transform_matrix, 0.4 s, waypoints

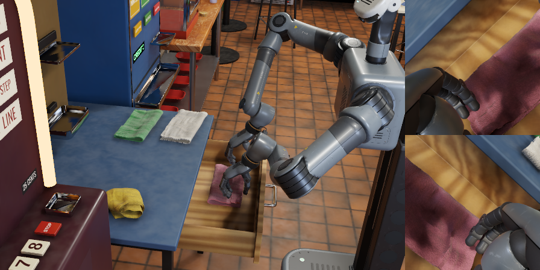R 443 -152 690, -16 -1 -99, 99 5 -16, 39, tips 17 19 124, 26 74 124, 6 75 124, -15 74 121. L 439 47 686, -17 3 -99, -98 9 17, 39, tips 17 -19 123, 26 -75 124, 6 -75 124, -15 -74 121. Base. Camera 403 1498 1705, 10 -87 -48, -99 -14 3
right matrix: -0.047 0.986 -0.162 0.443 0.999 0.046 -0.005 -0.152 0.002 -0.162 -0.987 0.690; gripper: 0.039; thumb: 0.017 0.019 0.124; index: 0.026 0.074 0.124; middle: 0.006 0.075 0.124; ring: -0.015 0.074 0.121
left matrix: -0.093 -0.982 -0.166 0.439 -0.996 0.088 0.034 0.047 -0.019 0.168 -0.986 0.686; gripper: 0.039; thumb: 0.017 -0.019 0.123; index: 0.026 -0.075 0.124; middle: 0.006 -0.075 0.124; ring: -0.015 -0.074 0.121
base: 0.000 0.000 0.000

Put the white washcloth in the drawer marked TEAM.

right matrix: -0.045 0.994 -0.099 0.477 0.999 0.045 -0.005 -0.152 -0.001 -0.099 -0.995 0.801; thumb: 0.017 0.020 0.124; index: 0.026 0.075 0.124
left matrix: -0.086 -0.991 -0.102 0.477 -0.996 0.085 0.020 0.046 -0.011 0.103 -0.995 0.797; gripper: 0.038; thumb: 0.017 -0.019 0.124; index: 0.026 -0.074 0.124; middle: 0.006 -0.074 0.125
